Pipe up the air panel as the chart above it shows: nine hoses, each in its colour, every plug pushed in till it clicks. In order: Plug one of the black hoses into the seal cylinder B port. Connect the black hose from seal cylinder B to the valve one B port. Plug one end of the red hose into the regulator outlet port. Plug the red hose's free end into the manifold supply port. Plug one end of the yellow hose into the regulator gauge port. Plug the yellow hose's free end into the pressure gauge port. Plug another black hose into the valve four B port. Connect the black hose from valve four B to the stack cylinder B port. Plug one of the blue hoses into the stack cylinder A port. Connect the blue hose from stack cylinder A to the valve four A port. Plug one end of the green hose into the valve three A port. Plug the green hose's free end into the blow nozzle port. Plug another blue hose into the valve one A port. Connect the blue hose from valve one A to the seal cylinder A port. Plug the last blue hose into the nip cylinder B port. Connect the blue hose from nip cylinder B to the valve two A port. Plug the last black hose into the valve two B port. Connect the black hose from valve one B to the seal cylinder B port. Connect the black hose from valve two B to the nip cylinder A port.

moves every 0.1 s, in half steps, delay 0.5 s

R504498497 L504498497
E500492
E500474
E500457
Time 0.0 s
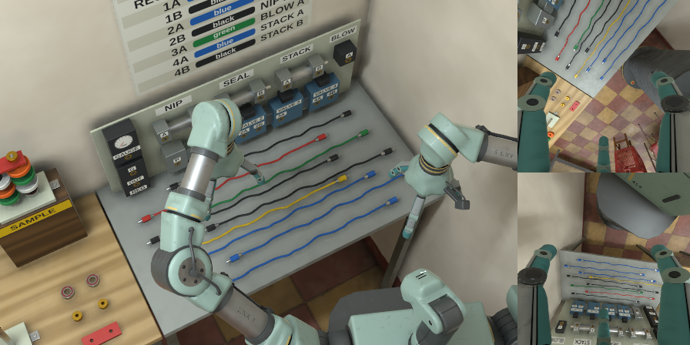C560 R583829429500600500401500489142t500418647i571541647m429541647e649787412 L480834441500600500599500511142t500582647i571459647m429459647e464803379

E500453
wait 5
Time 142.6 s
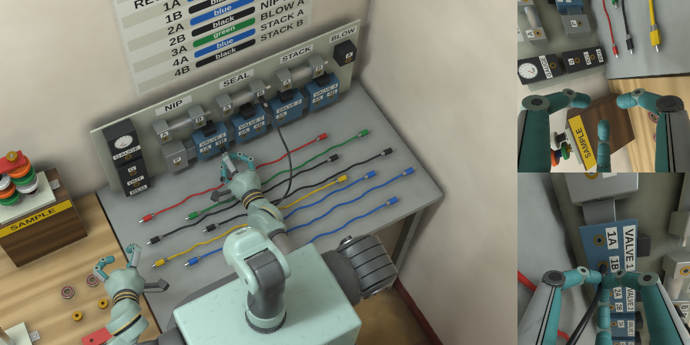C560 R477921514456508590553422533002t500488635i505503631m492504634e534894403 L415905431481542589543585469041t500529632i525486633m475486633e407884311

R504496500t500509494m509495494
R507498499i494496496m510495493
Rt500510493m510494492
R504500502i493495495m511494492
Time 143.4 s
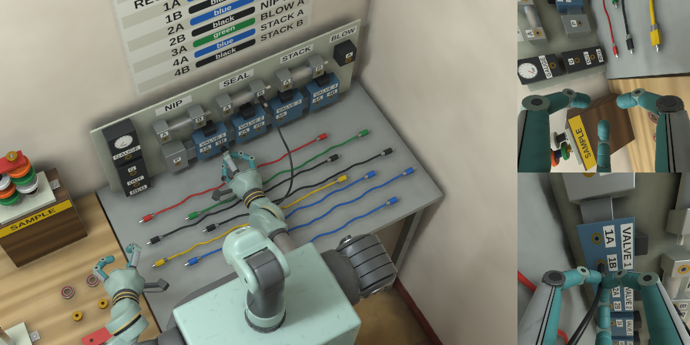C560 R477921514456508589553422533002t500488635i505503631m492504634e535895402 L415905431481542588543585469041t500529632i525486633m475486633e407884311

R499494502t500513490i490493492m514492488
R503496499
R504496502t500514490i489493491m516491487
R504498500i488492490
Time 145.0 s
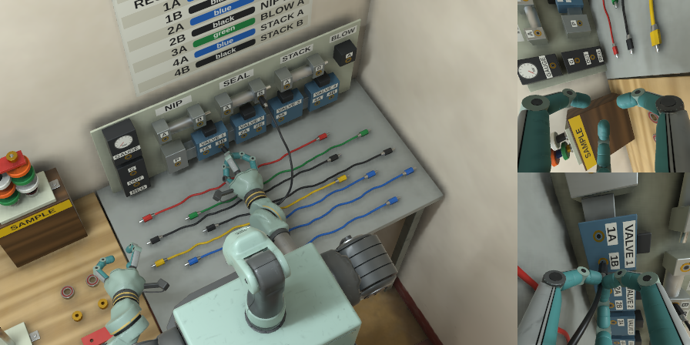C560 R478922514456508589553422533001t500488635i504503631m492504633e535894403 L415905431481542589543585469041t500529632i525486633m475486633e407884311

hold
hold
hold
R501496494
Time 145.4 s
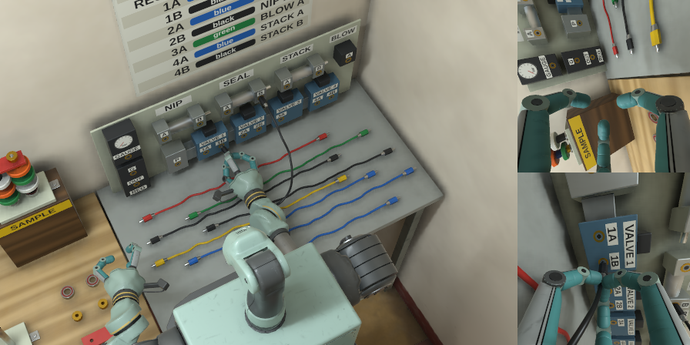C560 R478922514456508589553422533001t500488635i504503631m492504633e535894403 L415905431481542588543585469041t500529632i525486633m475486633e407884311

R500496491
R500496487
R501496485501500498500
R502496488
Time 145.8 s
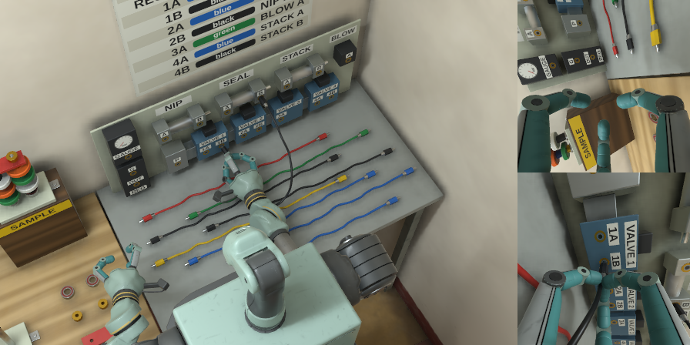C560 R478922514456507589553422533001t500488635i504503631m492504633e535894403 L415905431481542588543585469041t500529632i525486633m475486633e407884311

hold
hold
hold
hold
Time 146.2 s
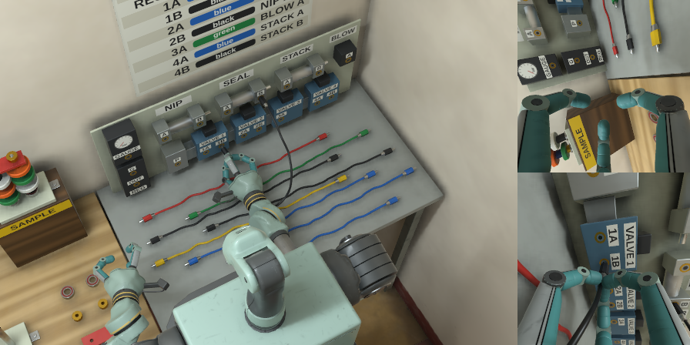C560 R478922513456507590553422533001t500488635i504503631m492504633e535895402 L415905431481542588543585469041t500529632i525486633m475486633e407884311

hold
Re507500508
hold
Re516500513
hold
Re519498515
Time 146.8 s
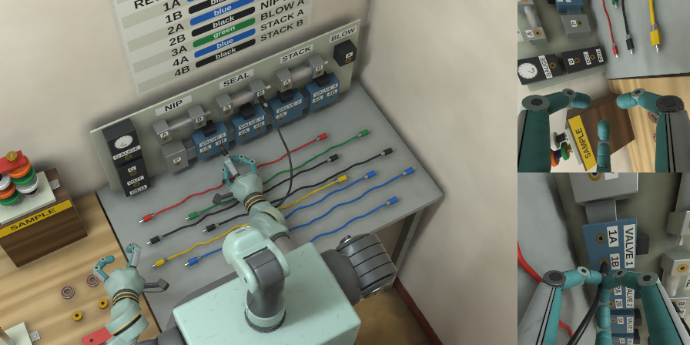C560 R478922512456508590552421532001t500488635i504503631m492504633e535895400 L415905431481542588543585469041t500529632i525486633m475486633e407884311

Re520498517
Re524496519
Re523496521
Re525496522
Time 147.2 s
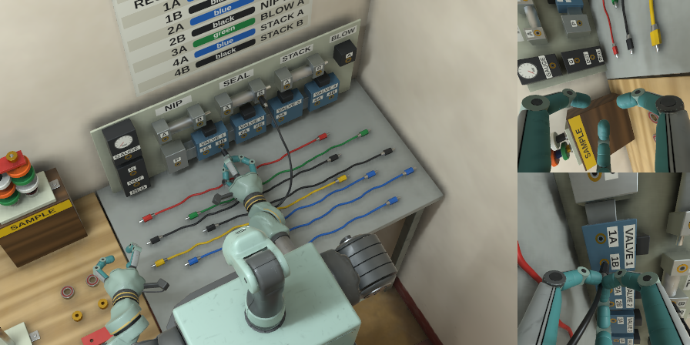C560 R478922512456507590552421532001t500488635i504503631m492504633e536895401 L415905431481542588543585469041t500529632i525486633m475486633e407884311

Re523496521
R500496500496504498500e498500504
R500496500495508497500
R498494499490512497500
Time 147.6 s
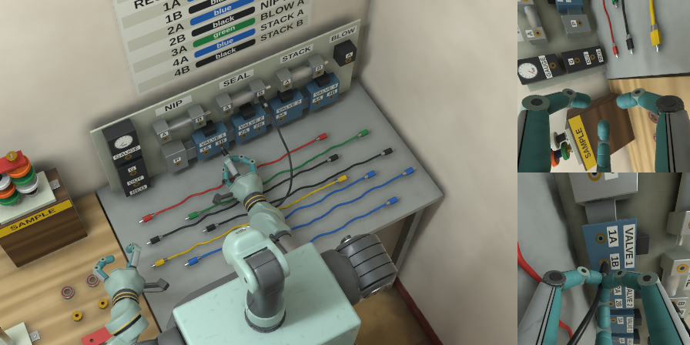C560 R478922512456507589552421532001t500488635i505503631m492504633e540895403 L415905431481542589543585469041t500529632i525486633m475486633e407884311

R500498496491512495500
hold
R502500496496506498500
hold
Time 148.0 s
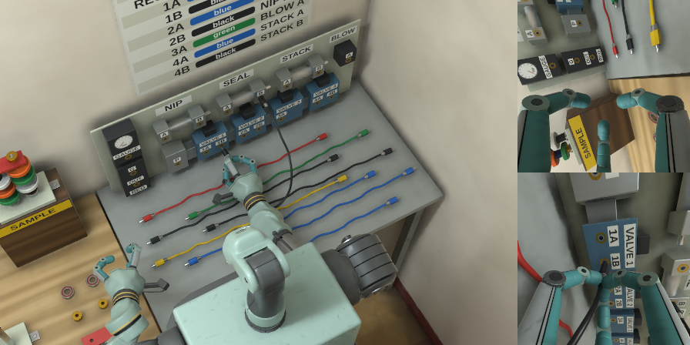C560 R478922512457508590552421532001t500488635i505503631m492504633e543895405 L415905431481542588543585469041t500529632i525486633m475486633e407884311

R503498499
hold
hold
R503498499
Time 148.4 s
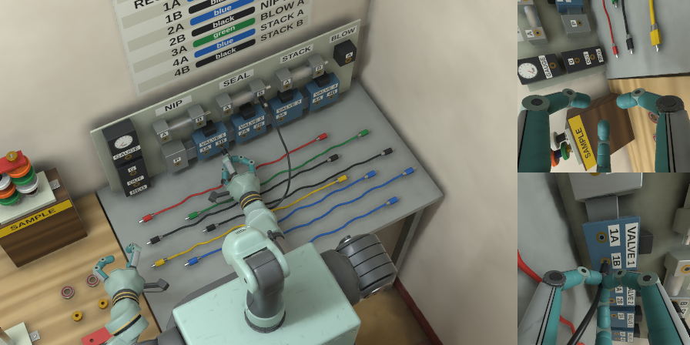C560 R477922512462513592552421533001t500488635i505503631m492504633e533895399 L415905431481542588543585469041t500529632i525486633m475486633e407884311

R502498501
R502498505
R500498509
R497496510
R495496509
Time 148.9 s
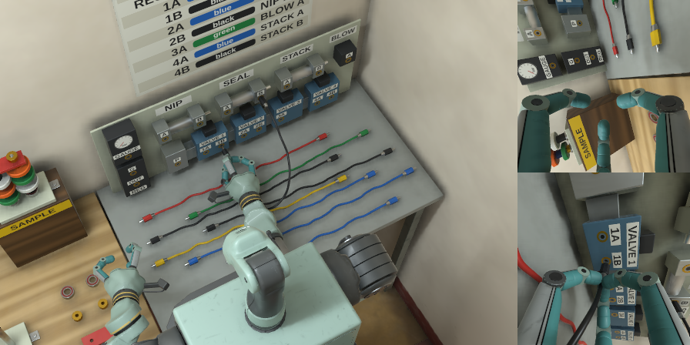C560 R478922512463514592553421533001t500488635i505503631m492504633e531895398 L415905431481542588543585469041t500529632i525486633m475486633e407884311

R495496509
R496498507t500518485i483490484m521488480
R498496508t500516488i486491488m518490484
R503498499t500513490i488493491m515492487
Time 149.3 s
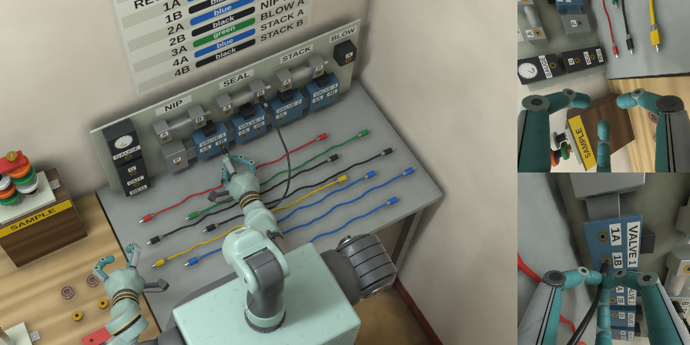C560 R478922513463514592553421533001t500488635i505503631m492504633e532895399 L415905431481542589543585469041t500529632i525486633m475486633e407884311

R503496499t500511492i492495494m512494491
Rt500508494i495497497m509496494
Rt500507495i497498498m507497495
hold
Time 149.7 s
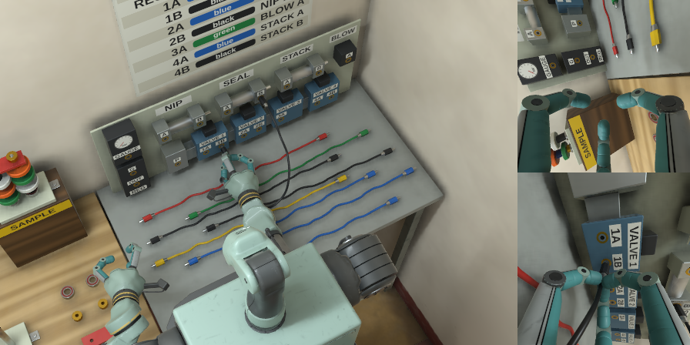C560 R477922514463514592553421533001t500488635i505503631m492504633e531894401 L415905431481542589543585469041t500529632i525486633m475486633e407884311

hold
hold
R502494501
hold
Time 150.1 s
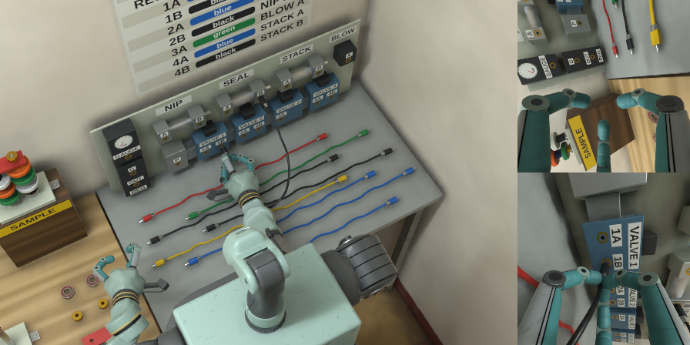C560 R477923514463514592552421533002t500488635i505503631m492504634e532894400 L415905431481542588543585469041t500529632i525486633m475486633e407884311

R501494503
R498494504
R497494505
R496494507
R498496508
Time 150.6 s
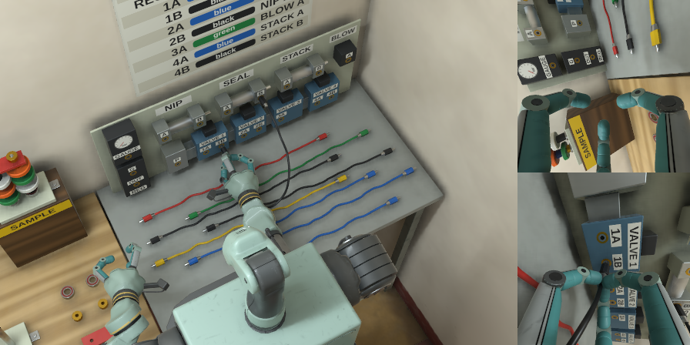C560 R477922514463514592553421533002t500488635i505503631m492505633e531895400 L415905431481542589543585469041t500529632i525486633m475486633e407884311

R497496510
R503498499
R503496499
hold
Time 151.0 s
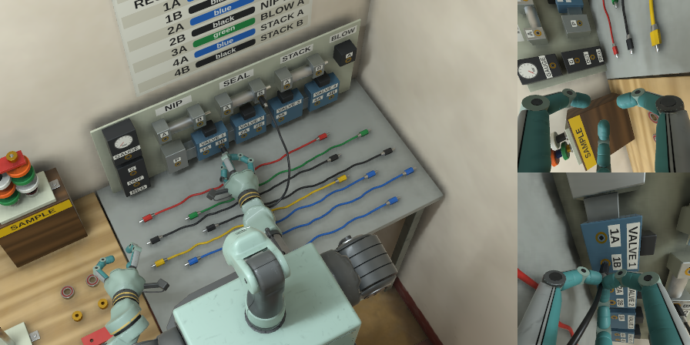C560 R477922514463514592553421533002t500488635i505503630m492505633e531894400 L415905431481542589543585469041t500529632i525486633m475486633e407884311

hold
hold
hold
Rt500506496i497497499m507496496
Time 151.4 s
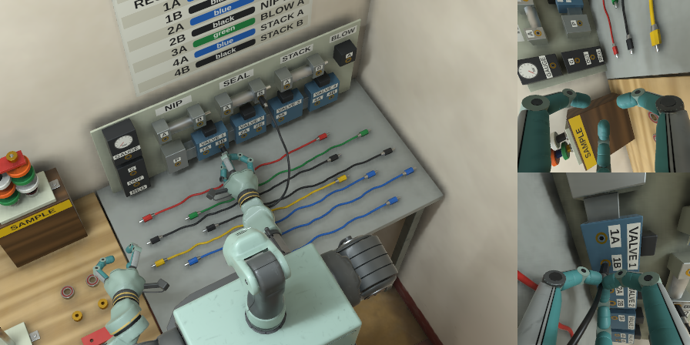C560 R477922514463514592553421533002t500488634i505504630m492505633e531894401 L415905431481542589543585469041t500529632i525486633m475486633e407884311

R502496501t500503496i500499500m503498497
Rt500499498i506502502m498501499
Rt500496498i509505502m495503499
Ri510505503m494504499
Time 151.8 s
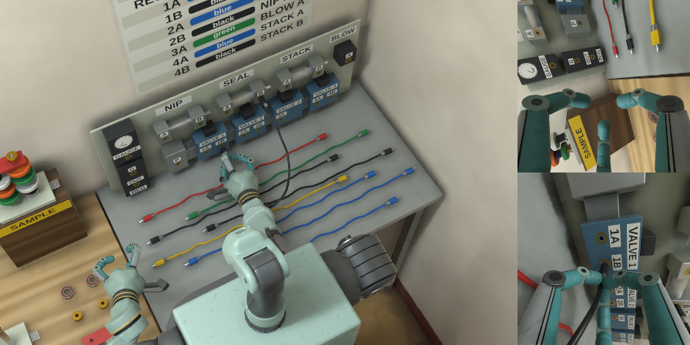C560 R477922514463514592553421533002t500488635i505504630m492505633e531894400 L415905431481542588543585469041t500529632i525486633m475486633e407884311

Rt500497498i509505503m495503500
Rt500498499i503502501
hold
hold
hold
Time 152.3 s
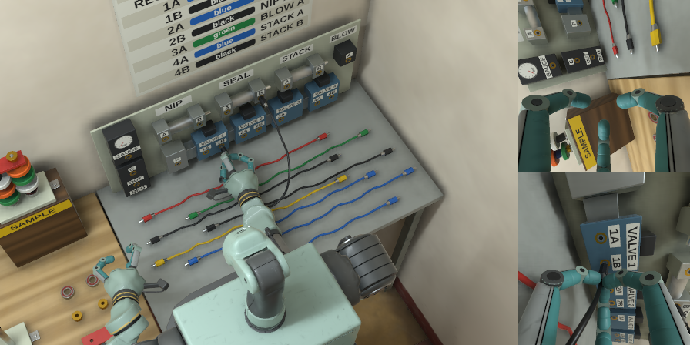C560 R477922514463514592553421533006t500486633i507504630m490505632e531894400 L415905431481542588543585469041t500529632i525486633m475486633e407884311

R501496498500498500500t500501500
R499496502504496502500m501500500
R497496505507492504500
R496496507511488506500t500501500
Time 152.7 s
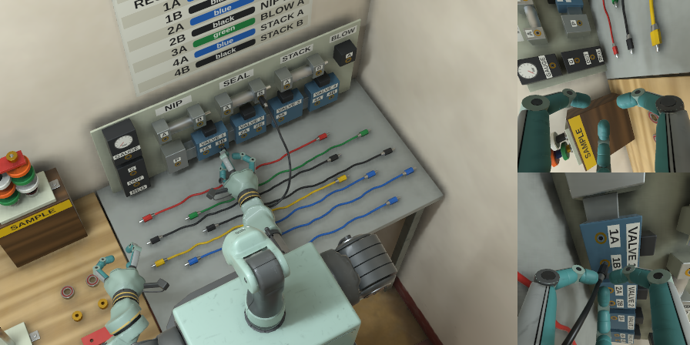C560 R477922514463514592553421533018t500482632i515509633m486508632e531894400 L415905431481542588543585469041t500529632i525486633m475486633e407884311

R500498509511486506500
R500498509510486507500t500501501
R502500505508488506500
R503498504507492504500t500501500
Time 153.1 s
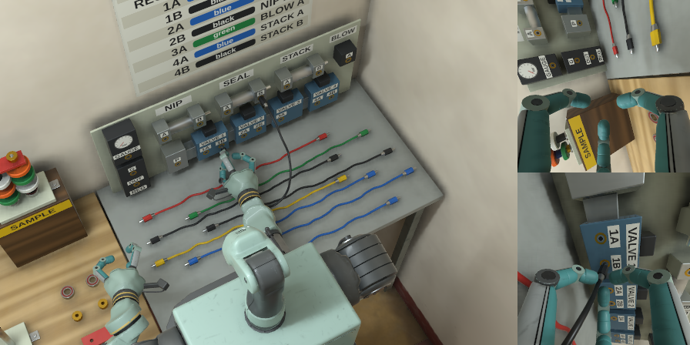C560 R476922514462513592552421533018t500483632i514508633m486508632e531894401 L415905431481542589543585469041t500529632i525486633m475486633e407884311

R501496503t500501501
hold
R499494502t500500501i496497500m504497500
Rt500499500
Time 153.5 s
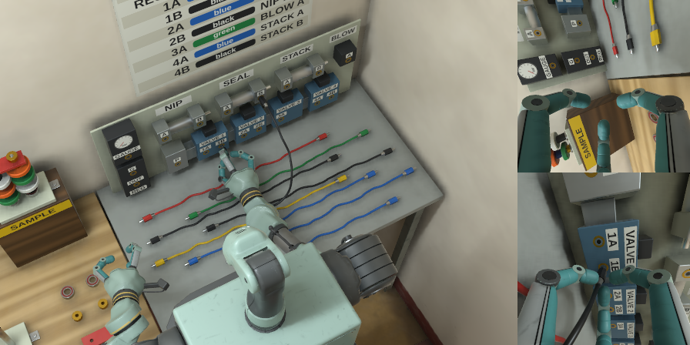C560 R476922515456507590553421532017t500483632i514508633m486508632e543893411 L415905431481542588543585469041t500529632i525486633m475486633e407884311

Ri496497500
Ri495498500m499500500
Ri495498500
Ri495498500
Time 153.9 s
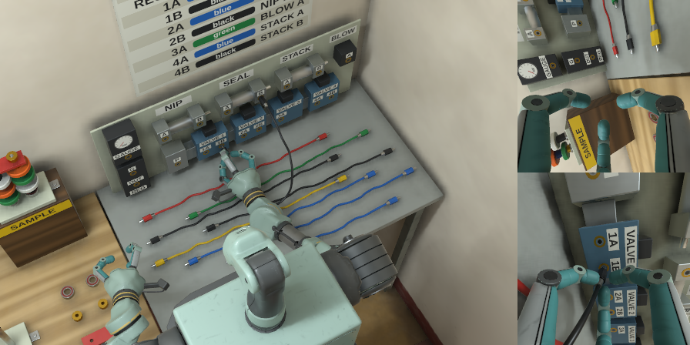C560 R476922515453504588553421532016t500484632i514508633m486508632e546891415 L415905431481542588543585469041t500529632i525486633m475486633e407884311

Ri495497500
Rt500503499i496497497m506497497
Rt500509495i489493489m514492490
Rt500515490i484490481m520489482
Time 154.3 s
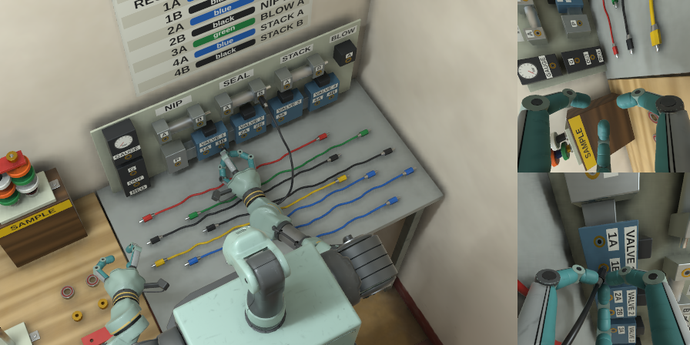C560 R476922516453504588553421532012t500483632i510505633m488507633e546891416 L415905431481542588543585469041t500529632i525486633m475486633e407884311

Rt500516489i482490481m521488481
Rm520487481
Rt500512493i488495490m514489488
Ri487494489m515488487
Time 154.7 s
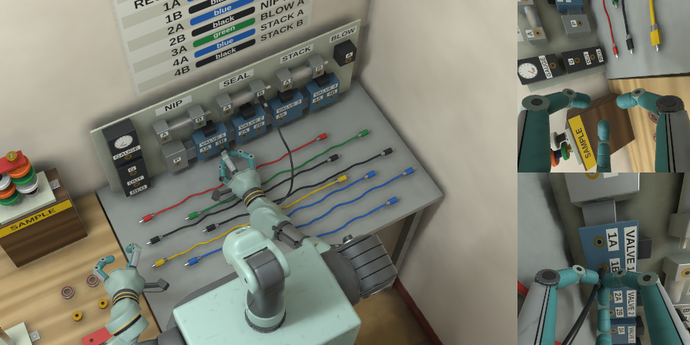C560 R476922516453504588553421532009t500483632i505503633m487507633e546891416 L415905431481542589543585469041t500529632i525486633m475486633e407884311

Rt500500504i503503506m499497504
Rt500502503i503503505m500497503
Rt500503502m502496502
Rt500506500m505495499
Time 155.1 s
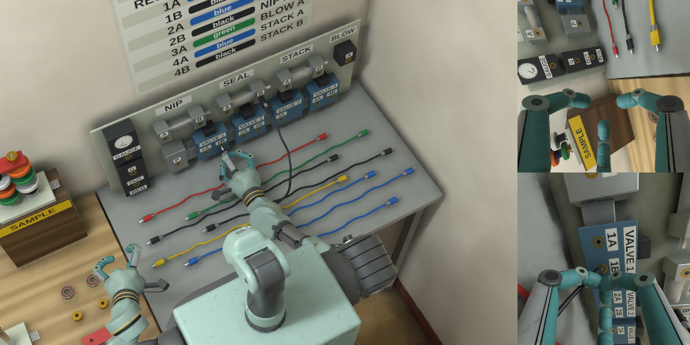C560 R476922516453504588553421531000t500488629i500499627m494507629e546891416 L415905431481542588543585469041t500529632i525486633m475486633e407884311

Rt500506499
R500496496t500507499
R495492488499496502500t500504497i496498498m505495496
R486488475498492504500t500504496i496498497m506496495e503506486
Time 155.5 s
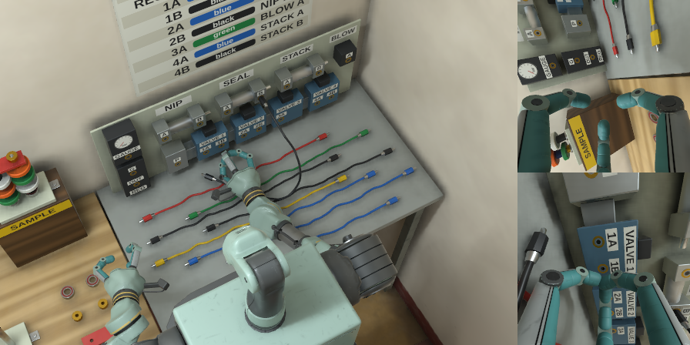C560 R476922516453504588553421531001t500487633i502500631m492507634e546891416 L415905431481542588543585469041t500529632i525486633m475486633e407884311

R478482461496486507500e506510472
R473476445495482509500t500504497e507516456
R473468431494478511500i497498497m506497496e511518445
R479462424494478508500e517520434
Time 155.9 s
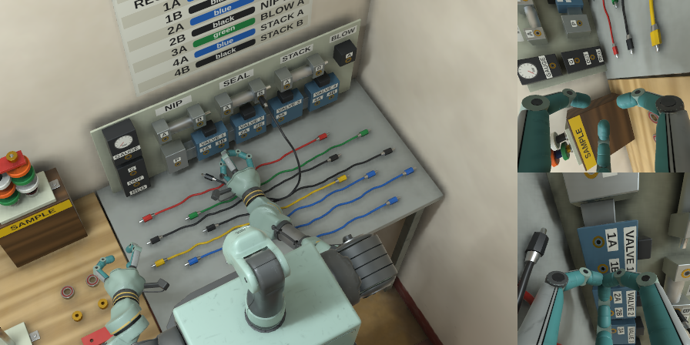C560 R475922516453504588553421531000t500491635i505503634m492505635e546891416 L415905431481542588543585469041t500529632i525486633m475486633e407884311

R493460419493480505500t500503497e520520424
R511458420493484501500m505497496
R531460424492488498500e525516409
R553462430490496493500i497498498e528512408
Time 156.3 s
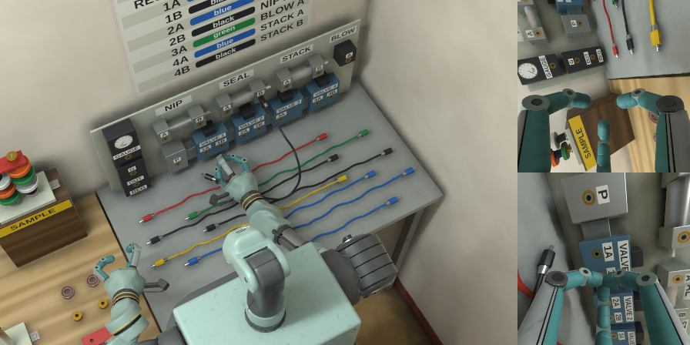C560 R472919510447504584553424537000t500491634i504503633m492504634e547893411 L415905431481542588543585469041t500529632i525486633m475486633e407884311

R573468439489502487500
R591472448489510483500i498498498e527502410
R604476458488516480500m504498497e525498414
R608478462490520481500e521496421
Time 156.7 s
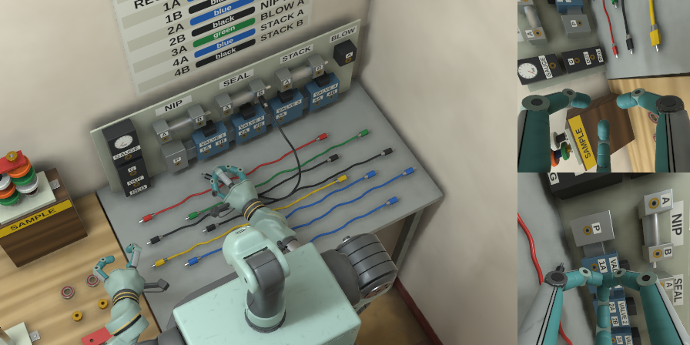C560 R470914497438506578550427546000t500491634i505502633m493503634e550896399 L415905431481542588543585469041t500529632i525486633m475486633e407884311

R604482469490522481500t500503498e519494431
R594484473492522485500e513494441
R574486480493518487500i498498498e507494456
R552490487495514493500e504496471
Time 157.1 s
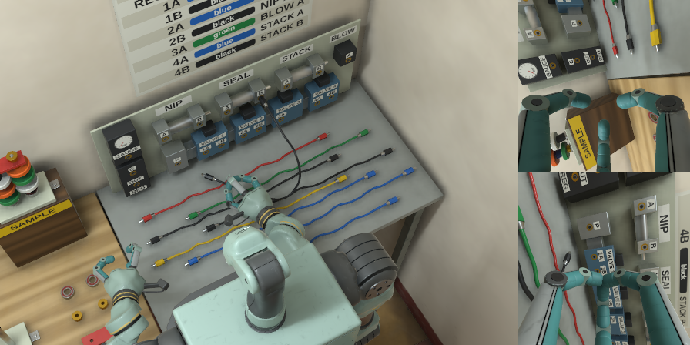C560 R481909487439515578546426550000t500491633i505502632m493503634e554898384 L415905431481542589543585469041t500529632i525486633m475486633e407884311

R529494493497508496500e501498485
Rm503498497e499500493
Ri499498498
hold
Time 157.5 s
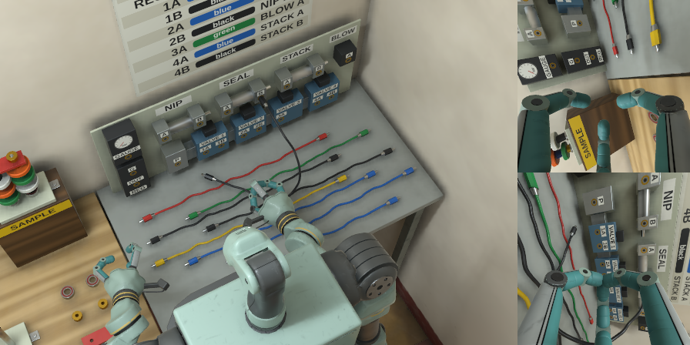C560 R498907482450525583544425549000t500491633i505502632m493503634e558897372 L415905431481542589543585469041t500529632i525486633m475486633e407884311

Rt500502498
hold
B501498496
B505492484
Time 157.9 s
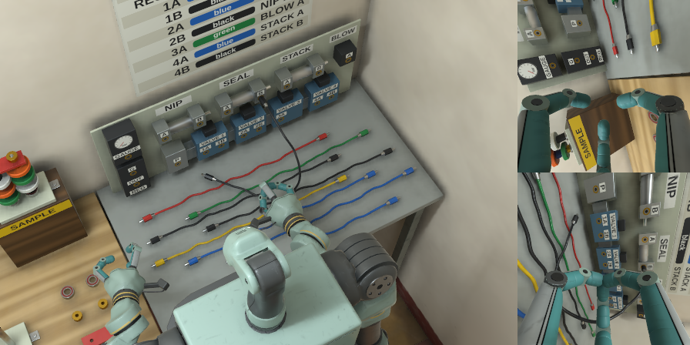C560 R503906481455528585544424548000t500491633i505502632m493503634e559896368 L415905431481542588543585469041t500529632i525486633m475486633e407884311

B510482465
B515472447
B518466436
B519466435
B517469441
B512477455
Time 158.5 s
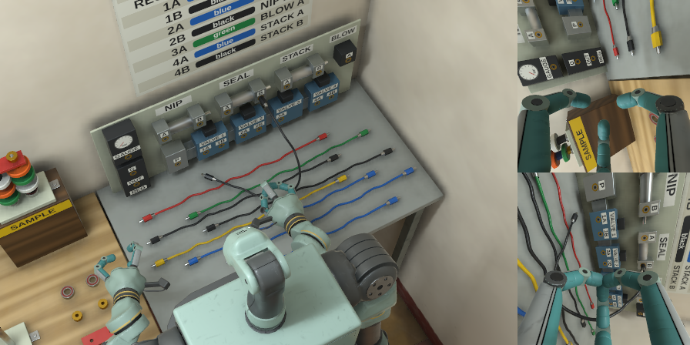C560 R505906481456528586545424547000t500490633i505502632m493503633e559897368 L416905432482542589542585468041t500529632i525486633m475486633e407884314

B507487474
hold
Rt500503498
hold
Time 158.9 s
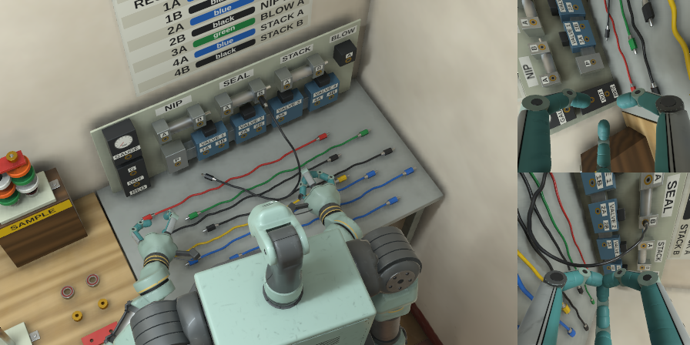C560 R535906492471528591552425540000t500490633i505502632m493503633e571897371 L440905458496543590536585462041t500529632i525486633m475486633e411884342

hold
hold
hold
hold
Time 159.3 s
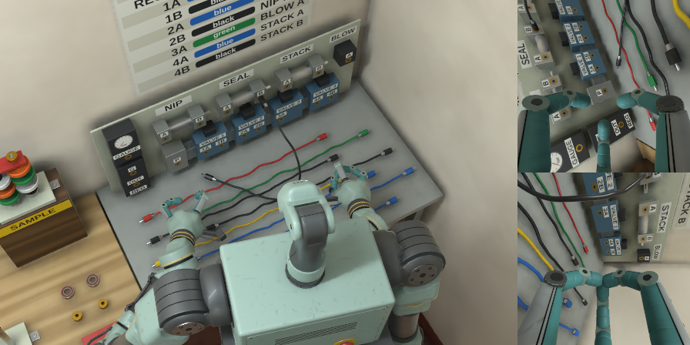C560 R552906495478528594555424535000t500490633i505502632m493503633e576896370 L454905469504542590533585459041t500529632i525486633m475486633e414883355

Ri499498499
hold
Rm502498498
hold
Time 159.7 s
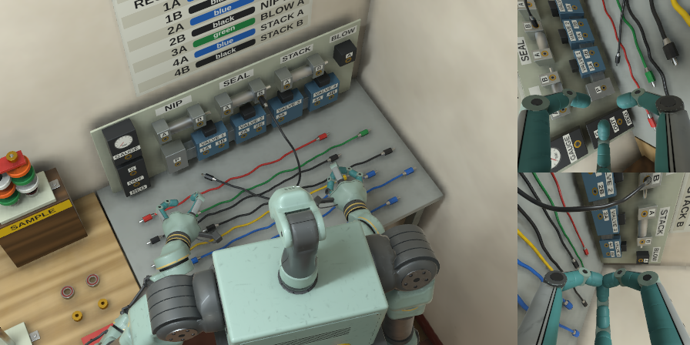C560 R550906494478528594555424535000t500491633i505502632m493503633e576897370 L452905468504542591533585459041t500529632i525486633m475486633e414884355

hold
hold
L503500505494498499500
L504502511488496499500
